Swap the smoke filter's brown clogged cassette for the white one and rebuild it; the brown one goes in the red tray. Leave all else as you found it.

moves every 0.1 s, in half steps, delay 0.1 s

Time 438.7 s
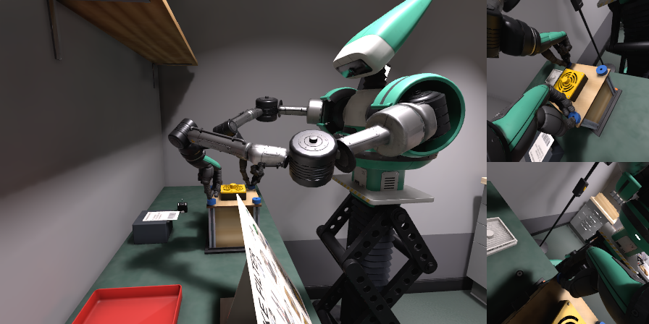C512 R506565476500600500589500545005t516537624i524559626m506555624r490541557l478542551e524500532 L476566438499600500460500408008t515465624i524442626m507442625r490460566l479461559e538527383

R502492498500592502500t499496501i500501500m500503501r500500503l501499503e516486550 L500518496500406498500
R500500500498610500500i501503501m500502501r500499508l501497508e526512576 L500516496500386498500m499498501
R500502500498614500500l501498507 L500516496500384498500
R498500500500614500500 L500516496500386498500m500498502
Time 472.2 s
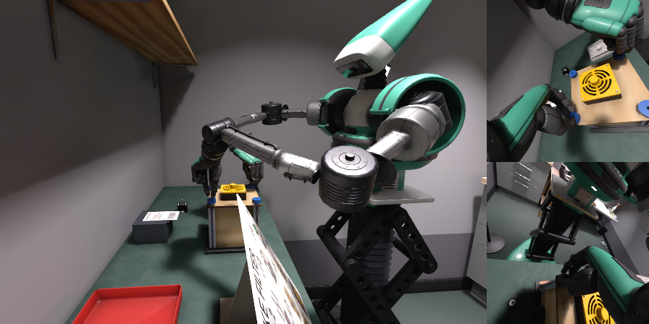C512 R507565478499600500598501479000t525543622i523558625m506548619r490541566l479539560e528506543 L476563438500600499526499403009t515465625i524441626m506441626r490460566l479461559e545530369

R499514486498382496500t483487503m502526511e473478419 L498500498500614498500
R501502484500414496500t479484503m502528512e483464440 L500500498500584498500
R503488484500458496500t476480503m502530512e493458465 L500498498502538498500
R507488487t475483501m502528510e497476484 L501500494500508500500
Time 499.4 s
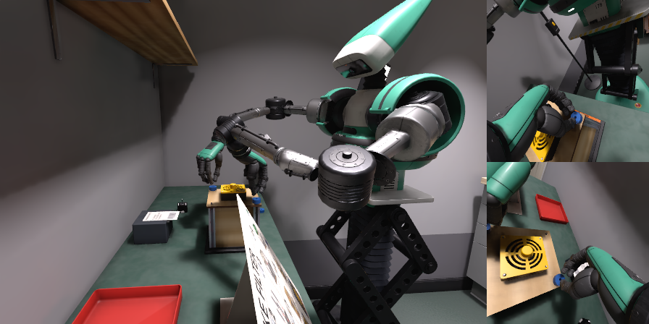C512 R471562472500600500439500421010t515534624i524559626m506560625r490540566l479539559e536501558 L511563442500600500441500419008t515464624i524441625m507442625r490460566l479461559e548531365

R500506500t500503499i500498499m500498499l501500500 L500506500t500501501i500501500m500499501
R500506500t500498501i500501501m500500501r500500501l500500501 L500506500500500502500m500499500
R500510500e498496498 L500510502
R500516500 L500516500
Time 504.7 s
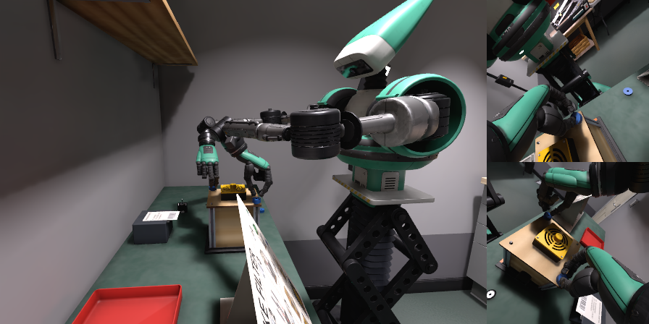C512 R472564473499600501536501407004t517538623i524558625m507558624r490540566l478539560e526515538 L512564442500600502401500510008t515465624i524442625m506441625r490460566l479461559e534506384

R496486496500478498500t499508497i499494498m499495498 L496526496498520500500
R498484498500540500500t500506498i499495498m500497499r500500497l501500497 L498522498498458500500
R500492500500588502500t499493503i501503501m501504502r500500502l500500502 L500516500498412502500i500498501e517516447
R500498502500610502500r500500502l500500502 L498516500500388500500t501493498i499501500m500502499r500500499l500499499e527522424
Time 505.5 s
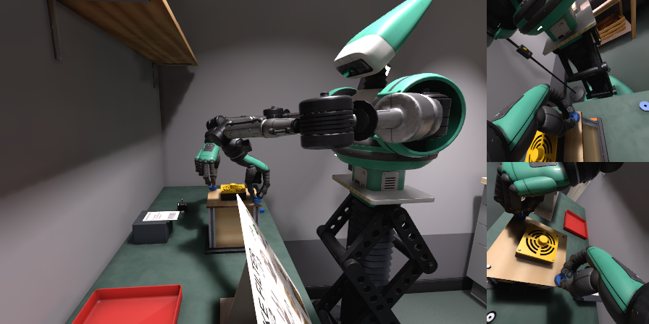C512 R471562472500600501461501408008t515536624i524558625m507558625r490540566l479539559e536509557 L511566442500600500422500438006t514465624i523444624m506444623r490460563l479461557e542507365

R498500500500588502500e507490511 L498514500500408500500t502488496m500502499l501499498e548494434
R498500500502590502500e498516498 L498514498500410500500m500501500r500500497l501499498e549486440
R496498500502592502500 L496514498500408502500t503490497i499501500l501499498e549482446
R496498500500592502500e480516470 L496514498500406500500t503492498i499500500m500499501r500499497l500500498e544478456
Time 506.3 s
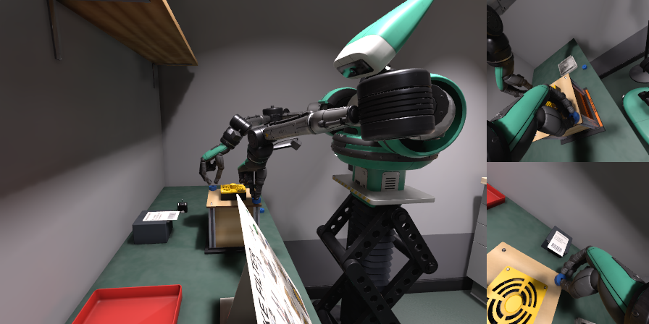C512 R472562472499600499400500510008t515535624i524558625m507558625r490540566l479539560e530512548 L511566442499600500537500407005t513464624i523445624m506445624r490459558l479459552e558498348

R498522500502538498500 L498494498500462500500t502496499i500498501l500500501
R498528500502502498500 L498486498500498498500t502497499i500498501m500498500r500500501
R500520500502460498500 L498486500500538500500t501499499i500498500r500500502l500501502e496492502
R502512502500432498500m500501501 L500492502498566500500t500503501i501499501m500498501r500501505l500502504e489498507
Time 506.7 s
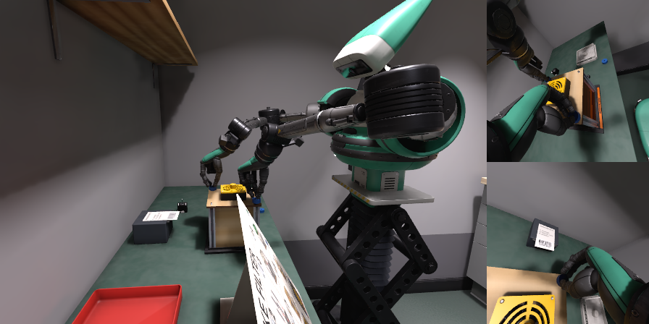C512 R471565472500600500404500527009t514534625i524558625m506557624r490540566l479539560e529512546 L511565441500600500552500414003t515461623i523443625m506443624r490458558l478459553e559498347

R502512502500418496500m500502502 L500498502500580500500
R502512502500408496500t500502500m500503502 L498500502500592500500t500503501
R500514502500402496500 L498500502502598500500r500500502l501500502
R500514504498402498500e523496534 L498498504502596498500r500500502e452524548
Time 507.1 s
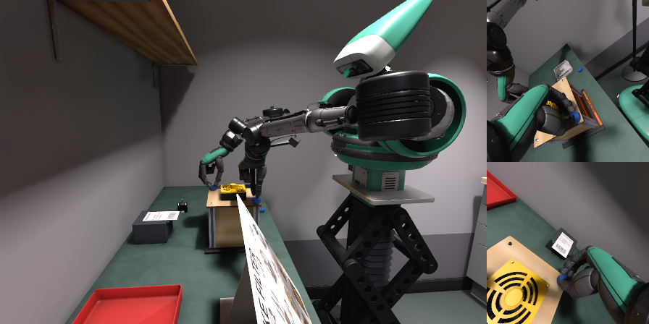C512 R471565472500600501405500467008t516534625i524558625m506556624r490540566l479539560e535512556 L511564441499600499494499400008t515464624i524442626m506441625r490459563l478461557e553503352

R500514504498406498500t499503499m500504503 L498500502500592498500r500500502l500500502
R500514504498410498500t499504499m500505503 L498500502500590500500r500500502l500500502
R498514504498410496500t498504499m500506503 L496502500500588500500e454508564
R498514504498408496500 L496502500498588500500r500501501
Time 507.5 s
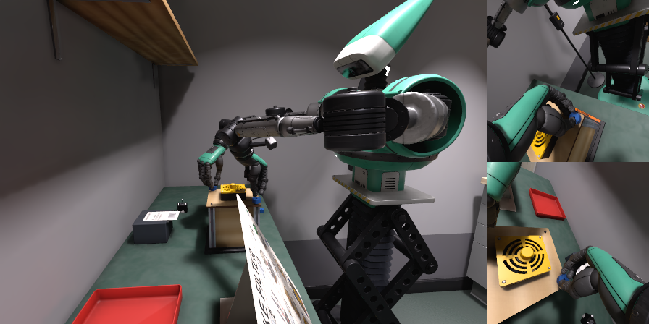C512 R472564472500600501452501412008t517534625i524558625m506556624r490540566l479539560e536512557 L512564442499600501429500430008t515465624i524442626m506441625r490459566l478461559e543507364

R496514504498402498500m500507504 L496502500496596500500
R494514503496394498500t497505499 L496502500498606502500e459494585
R494512501496388496500t496505498m501508504 L496502500498612500500
R494512499496388496500m501508505 L494502499498610502500e473472578
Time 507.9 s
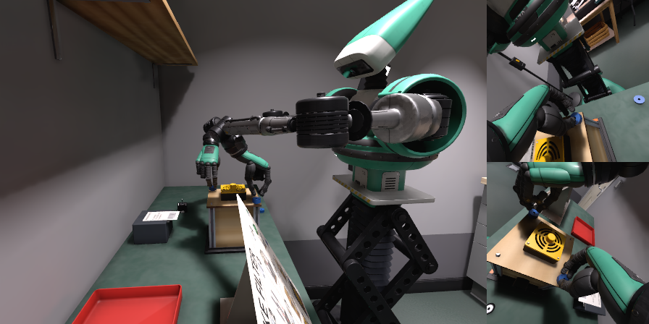C512 R472564473499600501513501401007t518535625i524558625m506556624r490540566l479539560e529516544 L512564442499600502401500486008t515465624i524442626m506441625r490460566l479461560e535506380

R496512496498420498500t494504499m501509505 L494502499496578500500
R498512496498464498500t495504499 L496500496496534502500e494476526
R500512496500490498500
Rm500511505
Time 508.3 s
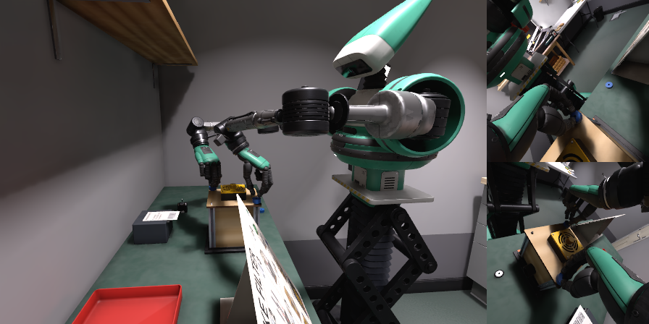C512 R471564473500600500555500416006t513536624i524559626m506555624r490540566l479539560e525516534 L511564442500600500405500530008t515465624i524442626m506441625r490460566l479461560e533501386

Ri499499500m500512506 L498500500500500500500
Rt500502499m501513506
R498506496 L496506500
R498494496t501502499m501514506 L498520498
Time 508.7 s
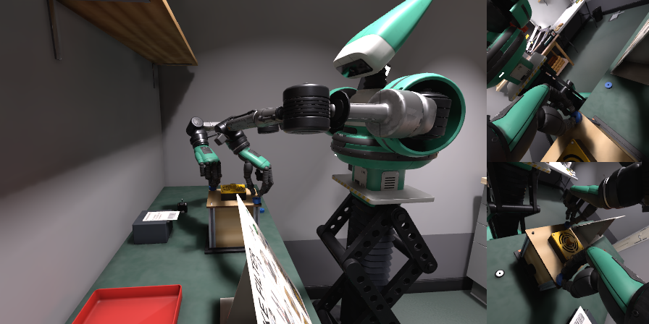C512 R471564473500600500555500417006t513536624i523558626m506556625r490540566l479539560e525516533 L511564442500600500405500530008t515465624i524442626m506441625r490460566l479461560e533502387

R498486496500516500500m501514506 L498528498500482500500
R500492496502558502500t502499500 L498518498500440500500
R500498500502596502500t502498501m500495497e538496600 L498514498500402500500e519514439
R500500502500614502500m499490495 L496514500500386500500i499498500e529508420
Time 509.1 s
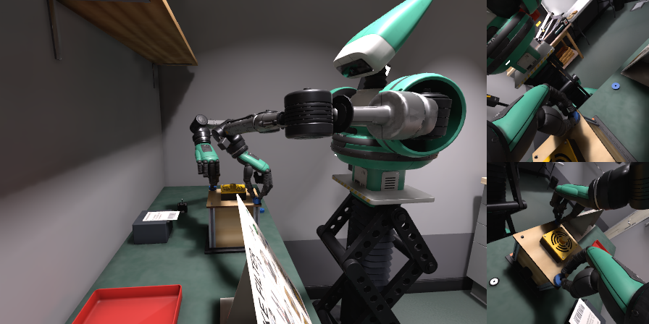C512 R471563472499600502521502402011t514537624i523558626m507568630r490540566l479539560e529515544 L512566442500600500400500494008t514465624i524444625m506442624r490460566l479461560e535504380

R498498500500612502500m499491496 L496514498500388500500t501499500m501499502e538508413
R498498498498604502500 L496514498500396500500e543504415
R498498498498596502500 L496514496500402500500e545498424
R498498498500592502500e514488521 L496514496500406500500i501497501m500498503e548494430
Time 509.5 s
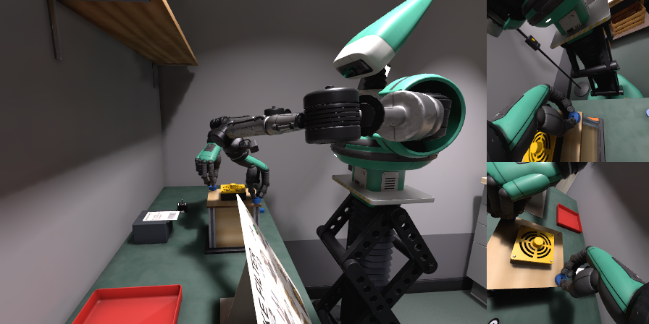C512 R471563473500600501448501414008t515536624i523558626m506559626r490540566l479539560e536510558 L511566442499600500432499427008t515466624i523442625m507443624r490460566l479461560e543504364

R498500498500590502500e506516504 L499514494500408500500t500498500e548492436
R496500498500592502500e497528492 L499514494500410500500m500497503e549484442
R496500500502594502500 L499516494500408500500i500500501e546476452
R496498500502596502500 L499516494500404498500i500501500
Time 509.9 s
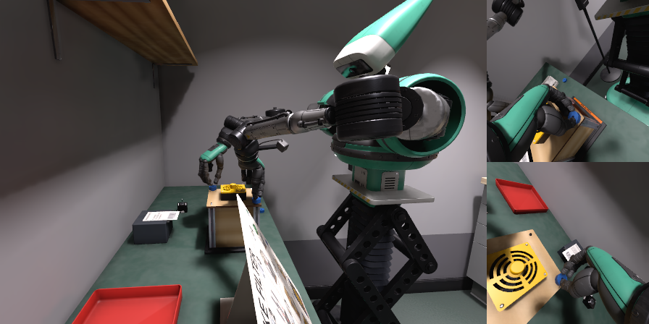C512 R472563473501600500407501463008t515536624i523558626m506559626r490540566l479539560e536513556 L511566442499600499490499400009t515466625i524440626m506443624r490460566l479461560e552500352

R496498498502588502500 L499516494500412498500m500496503e530442480
R498502498502576500500 L501516494500424498500t500498499i500502499e519444494
R496500500504570500500 L503516494500430498500t501497499e512480495
R496504500504556500500 L502508496500444498500e509506491
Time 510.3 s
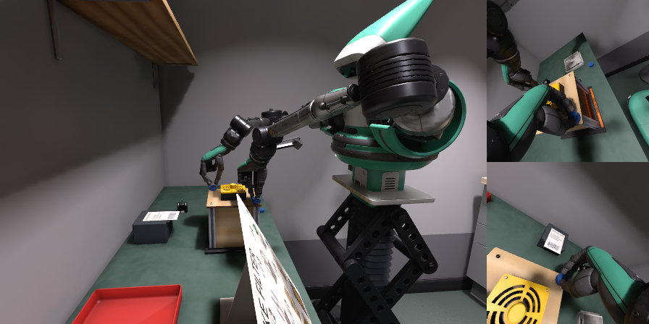C512 R471562473500600499402500520008t515536624i523558626m506559626r490540566l479539560e530515547 L511566442499600500546500411009t514465624i524441625m506443624r490460566l479461560e557490350

R498522498502530500500 L502494496500468498500m500496504e507504493
R500528500502496498500 L502486496498502498500m500496504
R502518502500460498500 L500488500498540498500t500499500
R502518504500436496500 L498494504500564500500t500501500m500502498e492536499
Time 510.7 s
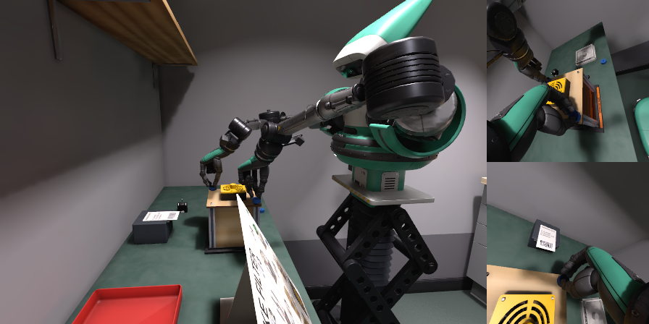C512 R471564472500600500402500520006t515537624i523558626m506558625r490540566l479539560e530515546 L512564441500600499547499412008t515463624i524442625m506438629r490460566l479461560e558491349

R500518504500422496500t500498501e518502530 L496500504500578500500t500502500m500503497e484572501
R500518504500408496500e532494553 L496502500500590498500e473586514
R500518504500400498500t497497501e532494549 L496500500500600498500m500501499
R499518508500400498500t497496501m501502501e525498536 L498500502502600498500
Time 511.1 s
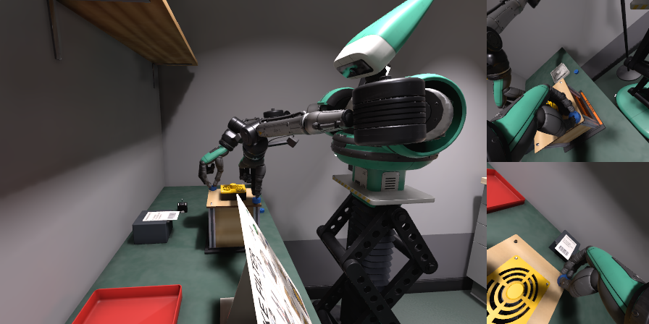C512 R472564471500600501409501459004t518538624i523558626m506557625r490540566l479539560e535514556 L512564441500600499486499401008t515465624i524442625m506441626r490460566l479461560e553505352

R499520508498404498500t495495501e513504517 L498500504500596500500
R497520508498406498500t495494501 L498502504500592500500
R495520508498406498500t493494501m500503501 L496500502498592500500
R495518508498404498500t493494501m500503502 L494502499498594500500e451502578
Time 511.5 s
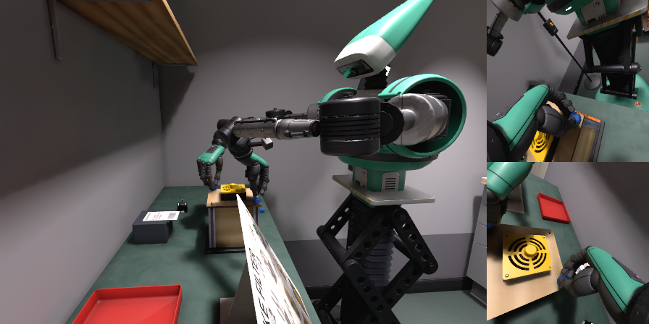C512 R472564471500600501454501411005t519537624i523558626m507557624r490540566l479539560e536515557 L512564442499600501427500431008t515465624i524442625m506442625r490460566l479461560e543508364

R493518507498396498500t492493501m500504502 L494502501498602500500e455486584
R494518505498388498500t491493501 L494502501498610502500
R494518503498382498500 L494502499496616502500e469486582
R496512504498392498500t491493502m500504503 L494506499496606502500
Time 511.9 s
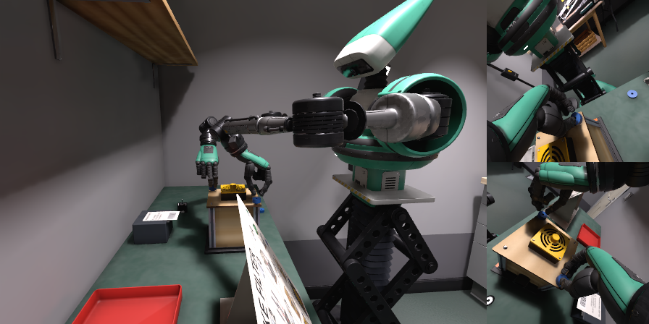C512 R472564472499600501529501404005t517537623i523558626m506557624r490540566l479539560e528517542 L512564442500600502400500502008t515465624i524442625m506442625r490460566l479461560e535507381

R494500501498434498500t491492502m500505503 L494518499496566502500
R496488500498484498500 L494528497496514502500
R496488498500544500500t499498501 L496522498498454502500
R500494500502590502500t505504500m500500499e534500591 L498514498498408502500i500499500
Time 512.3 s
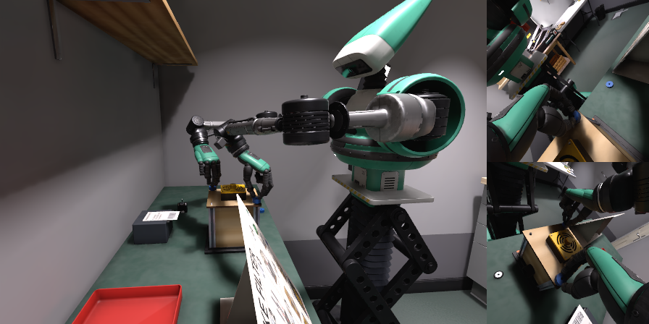C512 R471563472499600501543501410015t509530625i523558626m506562627r490540566l479539560e526517537 L512566442500600501402500517008t515465624i524443625m506442624r490460566l479461560e534508384

R500500500500612502500t506505499m500497498 L496514498498386502500
R500500500498614502500 L496514498498384500500i500498501e537512415
R498498498498606502500t502502499 L496514496500392500500t500498500m500498502e541506417
R498498498500598502500 L496514496500402500500e545504424
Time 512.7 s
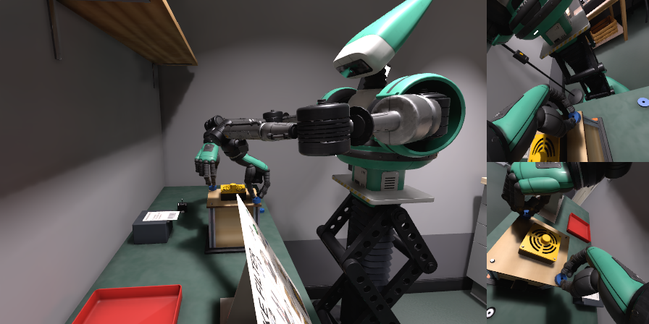C512 R471562473500600501458501409008t514535624i523558626m506559625r490540566l479539560e535515555 L511566442500600501423500436008t514466624i523443625m506443624r490460566l479461560e541510368

R498498498500594502500 L496514496500406500500i500497501e548500428
R498500498500592502500e507510509 L498514496498406500500t501498500m501498502e550494434
R498500498500592502500e499530492 L499514494498404500500t502498500i500496501m501497503e552488436
R498500500502596502500 L499514494498402500500e551482444
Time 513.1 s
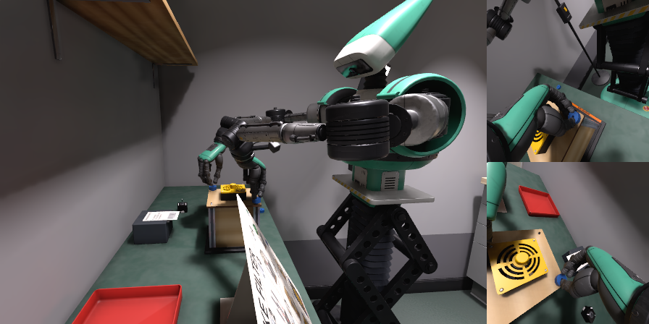C512 R472563472501600500416501446008t515536624i523558626m507559625r490540566l479539560e537515558 L511566442499600500472500404008t514465624i523443625m506442624r490460566l479461560e550508354

R496496500502600502500 L501516494500400500500t502498500e546476456
R496496498502596502500 L503516494500404500500i501497501m500497503
R498498498502588502500 L503516494500412498500i501500500
R498504500504578500500 L504514496500422498500t502498500i500502500e515506489
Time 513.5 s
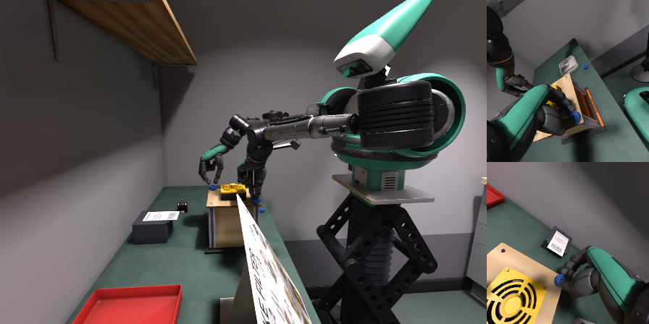C512 R471562472500600499401500511008t515536624i523558626m507559625r490540566l479539560e531517549 L511566442499600500538500407009t515465625i524439626m506442624r490460566l479461560e558502347

R498518500504550500500 L504500498500450498500m500497504
R500528498502516498500 L504488498500484498500
R502524500500470498500 L502488500498530498500
R502516502500434498500 L500492502500564500500t499501500m500499500
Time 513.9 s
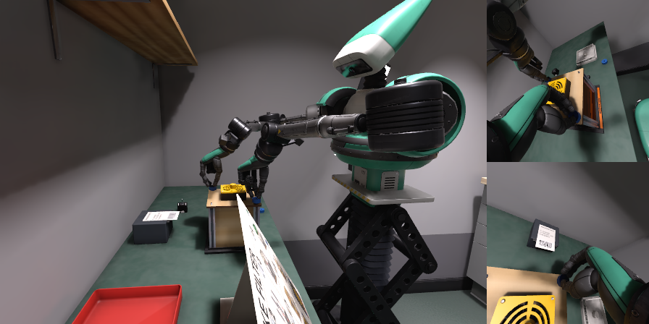C512 R471564472500600499403500524007t514536624i523558626m506558625r490540566l479539560e530518545 L511564441500600499549499413008t516463625i524441626m506439628r490460566l479461560e559503346

R502516504502414498500t502499501 L498496504500584500500m500502498e483526513
R499518506502402496500 L496500502500598500500m500502497
R497518506500394496500t499497501e530492549 L496502502500606498500m500502498
R497518506498396496500t497495501m500501501 L496500502502604498500
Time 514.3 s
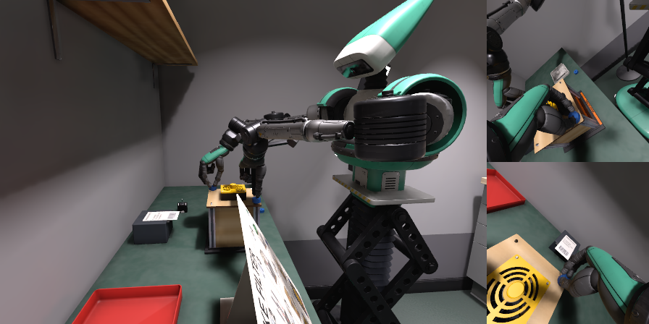C512 R472564471500600501409501458004t519539624i523558626m506557625r490540566l479539560e536517556 L512564441499600499485499401008t515464625i524442626m506441626r490460566l479461560e553509352

R497518508498400498500t495495501 L498500504500600500500
R497518508498404498500t494494502 L498500502500596500500
R497518508498406498500t493494502 L496500502498594500500
R495518508498402498500t492493501m500503502 L496502502498596500500e451490578
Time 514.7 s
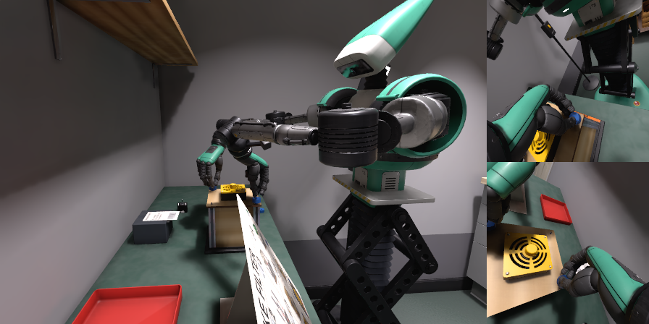C512 R472564471500600501457501410004t520538624i523558626m506557625r490540566l479539560e536517556 L512564442499600501425500434008t515464625i524442626m506442625r490460566l479461560e543512365

R493518507498394498500t491492501m500503502 L496502502498604500500
R494518505498386498500t490492501m500504502 L494502499498612502500e458482587
R494516503498382498500t491492502 L494502499496614502500
R494510503496400498500t490491502 L494506499496598502500
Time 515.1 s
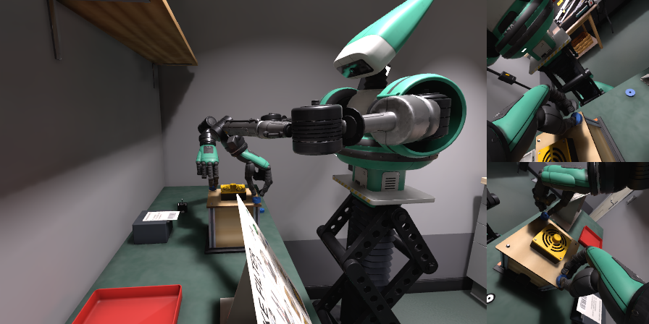C512 R472564472499600501541501409005t516538624i523558626m506557625r490540566l479539560e528519541 L512564442500600502401500515008t515464625i524442626m506442625r490460566l479461560e535510381

R494496501498442498500m500505503 L494520499496556500500
R494488499500496500500t492491501m500504502 L494528497498502500500
R498490500500556500500t500498500e521496562 L496520498498442502500
R502494500500596502500t505504499m500499499 L498516498498402502500
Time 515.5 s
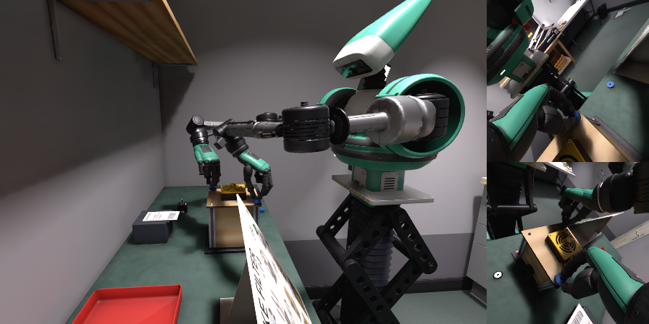C512 R471563472499600501539501408015t508530625i523558626m506562627r490540566l479539560e527518538 L511566442500600501401500514008t514464625i524442626m506442625r490460566l479461560e534511383

R500498500500612502500t506505499m500497498 L498516498498386502500
R498500498500612502500 L496514498500386500500t501500499e539514415
R498500498500606502500t502502500 L496514496500392500500i500499500m500498502e545508416
R498498498500600502500 L496514496500398500500i500498500e549502420
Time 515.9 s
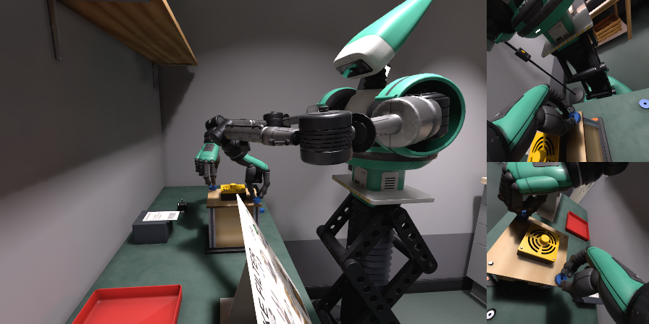C512 R471562473500600502463502407009t514534624i523558626m506559625r490540566l479539560e535516555 L511566442499600500420500439008t514466624i523443625m506443624r490460566l479461560e542513367

R498498498498598502500e514492521 L498514496500402500500t502499500m500497502e553500424
R498500498500596502500e506522503 L499514494498402500500t502498500i501498500e554496430
R496498498500598504500 L499514494498400498500e553490438
R496498498502604502500 L499514494500396498500t502498500i501498501m500496503e553484444
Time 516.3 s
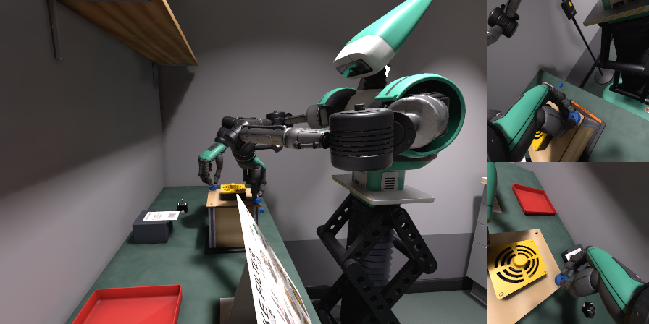C512 R472563473501600500412501452008t515535625i523558626m506559625r490540566l479539560e537518557 L511566442499600499478499402008t514466624i524442625m506443624r490460566l479461560e552512353

R496496498502602502500 L501514494500398500500e548482454
R498498498502596502500e467516441 L503514494500404500500t502498500e537482469
R498498500502590502500e467508435 L502516496500410498500i500499500e522498480
R500502500504566500500 L502516498500434498500m501497503e513512489
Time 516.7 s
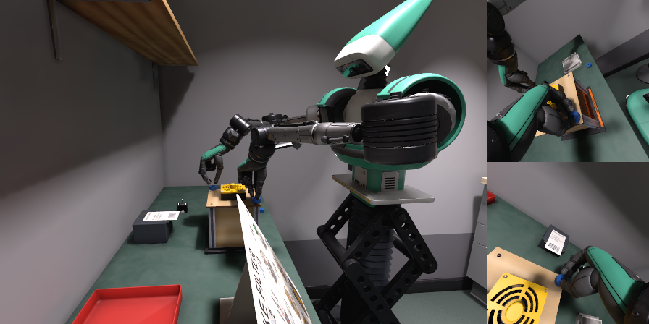C512 R471562472500600499402500519008t515535625i523558626m506559625r490540566l479539560e531520547 L511566442499600499545500411008t515465624i524441625m506442624r490460566l479461560e559508346

R498498500504532500500 L502514498500468498500m501496504e504514498
hold
Li500501500
R500502500
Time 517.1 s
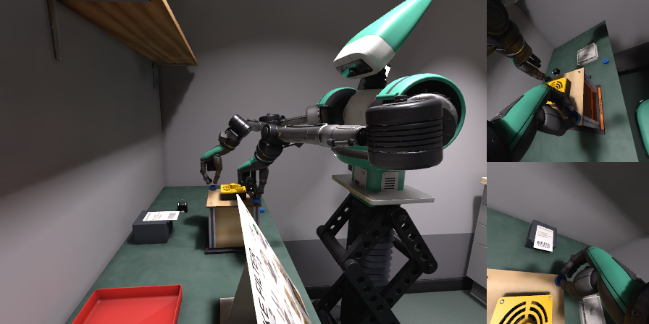C512 R471562472500600500406500533008t515535625i523558626m506559625r490540566l479539560e529519543 L511566442498600500557501418009t515465625i524440625m506443625r490460566l479461560e560509346

R500512500 L504506498
R500526498 L504492498m500494504
R498526500500476498500 L504488498500522498500t501498499
R500516500500440498500e520494544 L502490500500558498500t499500500
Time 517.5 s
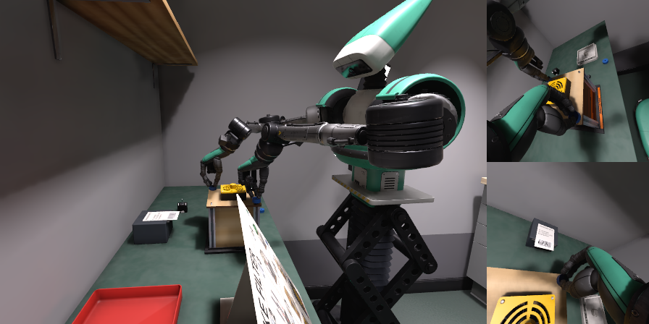C512 R471565472500600500404500527008t514534625i523558626m506557624r490540566l479539560e530521544 L511565441499600499552500415009t516463624i524441625m507438628r490460566l479461560e560509346

R502514502498414498500e531492561 L498496502500584498500t499501500m500502498
R500516504498402496500t501502500m500502502e535494561 L496498504500596500500m500504497
R500516504498398496500e532494551 L496500504502602500500
R500516504498398498500t501502499e523484538 L496500502502602498500
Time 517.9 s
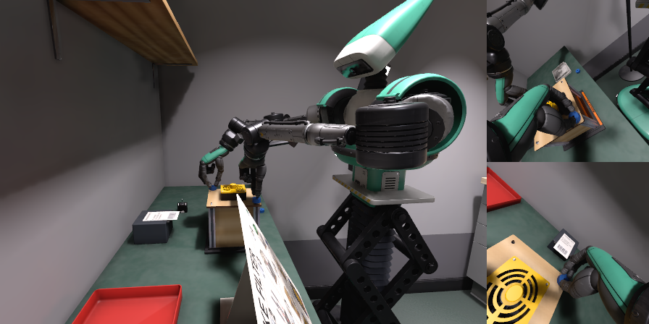C512 R472564472501600501407501462008t515534625i523558626m506556624r490540566l479539560e536518555 L512564442499600499490499401008t516464624i524441625m506441626r490460566l479461560e554511351

R500516504498400498500m501503503 L498500500500598498500
R498516504498402498500t500503499m501504503 L498500502500596500500
R498516504498402498500t499504499m501505504 L496500502500596500500
R498516504498400498500m501507504 L496502502498598500500
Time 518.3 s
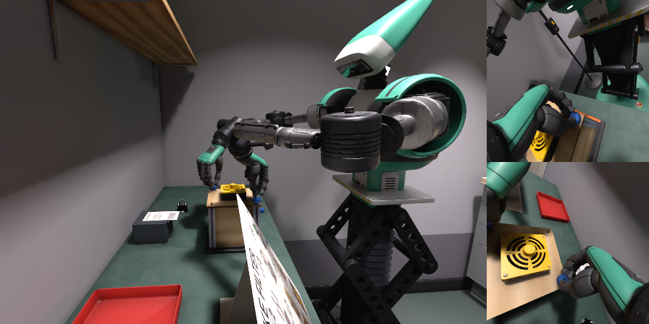C512 R472564472500600501453501412008t517533625i523558626m506555624r490540566l479539560e536517556 L512564442499600501428500431008t515464624i524441625m506441626r490460566l479461560e544514364

R496516504498394496500t498505499 L496502500498606500500e453490584
R496516502498388496500t497506499m500508505 L496502500498612502500
R494516501496384496500i501500500m500509505 L496500500496614502500e465458581
R494512499496394498500t495506499m500510505 L496504500496604502500e474452570
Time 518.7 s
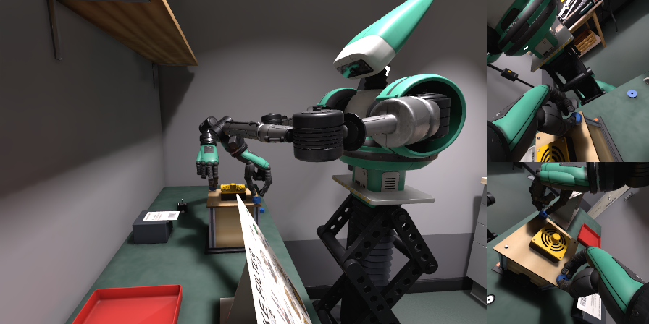C512 R472564473499600501529501404008t518534625i523558626m506555624r490540566l479539560e529519542 L512564442500600502400500502008t515464624i524441625m506441626r490460566l479461560e535511380

R494498497498434498500t494506498 L492516497496566500500
R494486496500484498500m500510505 L494528496498514500500
R497488494502544500500t497503499 L496522496498454502500
R500494498502590502500t501497501m500500499e534504593 L498516496498408502500e517514445
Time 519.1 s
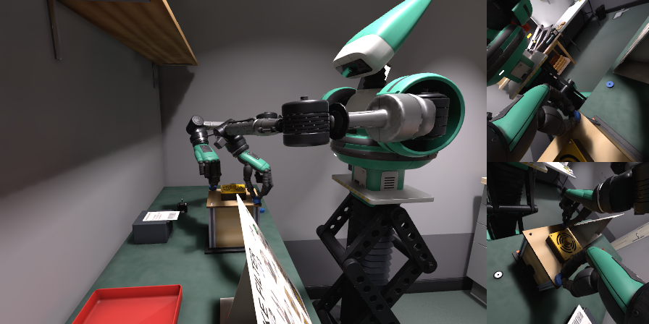C512 R471562472499600501543501410007t513539623i524558626m506565629r490540566l479539560e527518537 L511566442500600501401500517008t515465624i524442625m506442624r490460566l479461560e534509384

R502500502502612502500t502496501m500494497 L498516498498386500500e526512426
R500500502500614502500m500494497 L496516498500384500500i500498501e538510413
R498498498500608502500m500496498 L496514496500392500500m500498502e546508412
R498498496498602502500t501499500 L499514494500398500500e547506420
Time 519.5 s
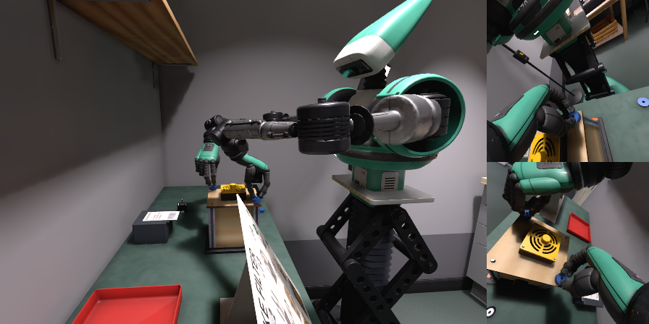C512 R471562473500600502466502406008t514536624i524558626m506559626r490540566l479539560e535516555 L511566442499600501418500442008t514465624i524443625m506443624r490460566l479461560e541510368

R498500498500598502500e518492526 L498516496498400500500i500497501m500498502e550502426
R498500498500596502500e508522505 L498516496498402500500m500498503e552496432
R498498498500596504500e499540486 L499516494500402500500i500496501m500497503e554488436
R496500500502600502500 L499516494500400500500t502498500e553480442
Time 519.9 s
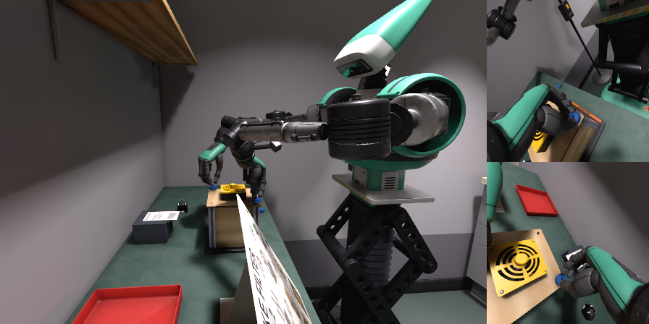C512 R472562472501600500414501449008t515535624i524558626m506559625r490540566l479539560e537519557 L511566442499600500475499403008t514466624i523443625m506443624r490460566l479461560e551508354

R494496499502600502500 L501516494500400498500
R496498498502594502500 L501516494500406498500i500496501m501496503
R498498498502588502500 L502516496500412498500
R498506500504574500500 L504512498500426498500m501496504e515506487
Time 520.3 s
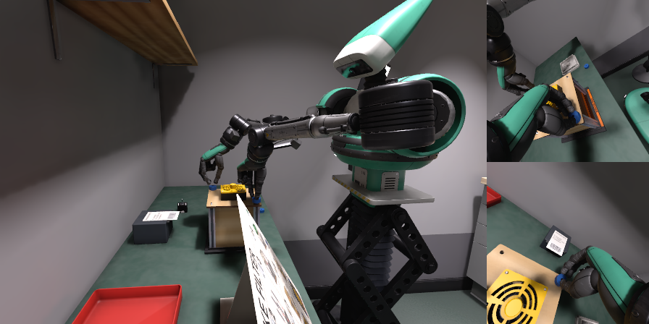C512 R471562472500600499401500514008t515535624i524558626m506559625r490540566l479539560e532522547 L511566442499600499540500409008t515465625i523442625m506443624r490460566l479461560e558502347

R498520500504544500500 L504498498500456498500
R500528500502506498500 L504488498500494498500i501499501
R502520500500460498500 L502488500500536498500i501502500m500496502
R502516502500430498500 L500492502500568500500t499501500i500503499m500499500
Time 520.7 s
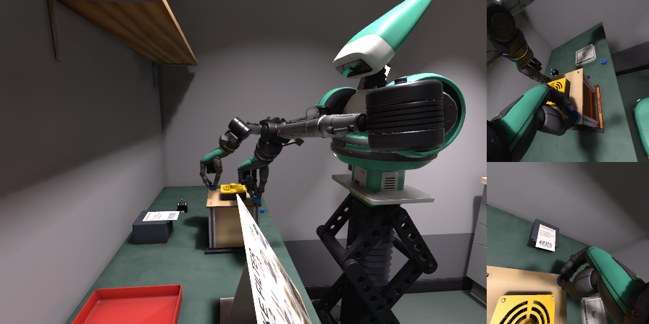C512 R471564472500600500402500521007t515536624i524558626m506558625r490540566l479539560e531523545 L511564441500600499547499412010t516464624i524439626m507439628r490460566l479461560e559503346

R500516504500410498500e531490561 L498498504500588500500t499501500m500502498
R497518506500398496500m500501501e533488559 L496500504500600500500m500503497
R497518506500394496500e530490549 L496500502500606498500
R497518506500398498500t497499501 L496500502500604498500
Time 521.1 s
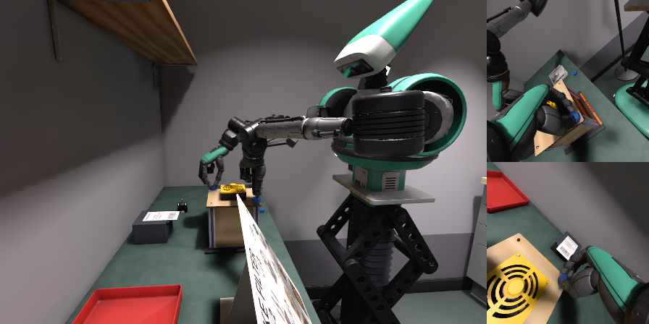C512 R472564471501600501411501454007t517536624i524558626m506557624r490540566l479539560e537520556 L512564441499600499481499402008t515465624i523442625m507441625r490460566l479461560e552507352

R497518506498400498500m500503502 L496502502500598498500
R495518508498402498500t496499501 L496502502500596500500
R495518508496402498500t495499501 L496500502500596500500
R494520505498398498500t494499500 L496500502498602500500
